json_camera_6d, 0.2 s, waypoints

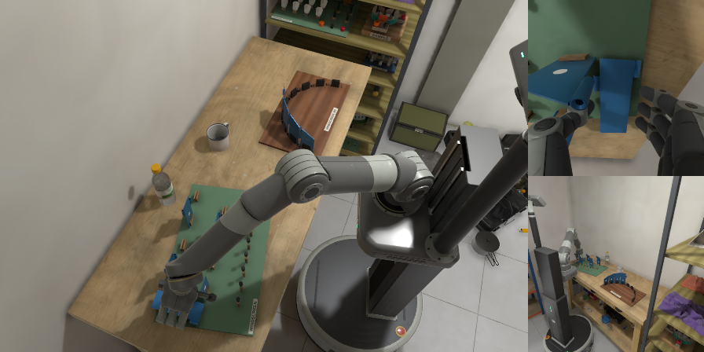R -267 397 1273, -23 54 81, -22 78 -58, 74, tips 0 -49 176, 30 47 178, 0 48 178, -30 48 178. Base. Camera 1338, 0 -55 -83
{"arm": {"position": [-0.267, 0.397, 1.273], "rotation": [0.947, 0.315, 0.056, -0.225, 0.780, -0.583], "gripper": 0.074, "thumb": [0.000, -0.049, 0.176], "index": [0.030, 0.047, 0.178], "middle": [0.000, 0.048, 0.178], "ring": [-0.030, 0.048, 0.178]}, "base": [0.000, 0.000, 0.000]}

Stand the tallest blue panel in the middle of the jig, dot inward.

{"arm": {"position": [-0.266, 0.406, 1.287], "rotation": [0.947, 0.317, 0.058, -0.225, 0.779, -0.585], "gripper": 0.074, "thumb": [0.000, -0.050, 0.176], "index": [0.030, 0.048, 0.178], "middle": [0.000, 0.048, 0.178], "ring": [-0.030, 0.048, 0.178]}, "base": [0.000, 0.000, 0.000]}
